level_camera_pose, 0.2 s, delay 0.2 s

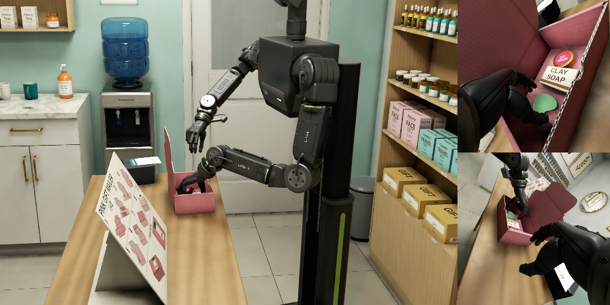R -117 645 1924, -9 96 -25, -37 -26 -89, 49, tips 13 8 105, 20 70 105, 6 70 105, -8 33 56, -18 33 50. L -119 734 1661, -3 100 -1, 95 3 -31, 56, tips 13 -5 104, 20 -73 105, 6 -74 106, -8 -34 55, -18 -33 50. Base. Camera 768, 0 32 95, 100 -1 0
R471661731491596475463474411049t500500500i500500500m500500500r500500500l500500500 L470684665497600499595503469056t500500500i500500500m500500500r500500500l500500500 B500500500

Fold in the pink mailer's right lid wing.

R467662730496595470450473418033t500510500i500494500m500492500 L470686665499600500595501469060t500502500i500498500m500498499
